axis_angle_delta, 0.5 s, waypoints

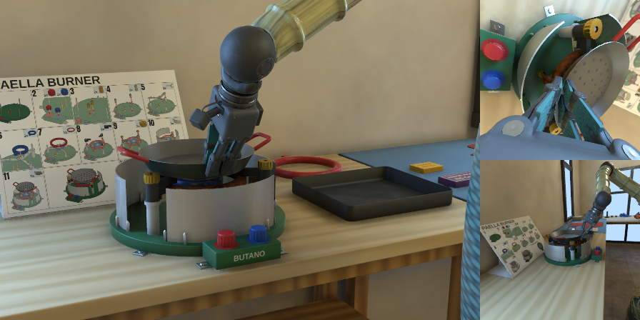R 660 132 125, 49 -8 -87, 85 -14 50, 6. Base. Camera -290 748 406, 80 -55 -24, -57 -82 0

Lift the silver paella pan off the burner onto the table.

position: 0.2 0.8 4.1; rotation: 0.01 -0.05 1.00 1.6; gripper: 0.0
base: 0.0 0.0 0.0
